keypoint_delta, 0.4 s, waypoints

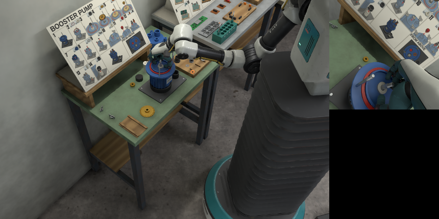R -20 989 1062, 4 100 -1, -88 4 48, 22, tips 17 22 107, 17 73 107, 7 44 70, -10 41 61, -22 40 55. Base. Camera 1898, 0 77 63, 100 0 0

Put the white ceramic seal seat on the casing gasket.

R503445501504499498496500502t499500499i499502501m500500503r500500503l500500504 B500500500
